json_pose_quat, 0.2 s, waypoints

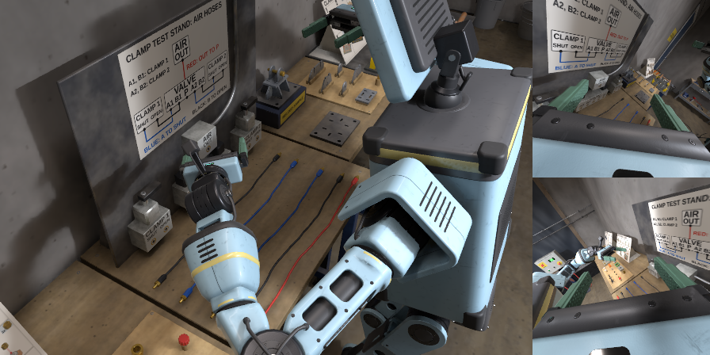R 357 -114 573, 37 91 -19, 90 -41 -18, 110. L 443 220 423, 53 -83 -18, -80 -56 22, 110. Base. Camera -71 878 1082, 38 -64 -67, -86 -51 1
{"right": {"position": [0.357, -0.114, 0.573], "rotation": [0.401, -0.677, -0.369, -0.495], "gripper": 0.110}, "left": {"position": [0.443, 0.220, 0.423], "rotation": [0.367, 0.710, -0.290, 0.526], "gripper": 0.110}, "base": [0.000, 0.000, 0.000]}

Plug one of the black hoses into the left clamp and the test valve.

{"right": {"position": [0.411, -0.163, 0.472], "rotation": [0.483, -0.656, -0.252, -0.523]}, "left": {"position": [0.441, 0.240, 0.363], "rotation": [0.434, 0.673, -0.163, 0.577]}}
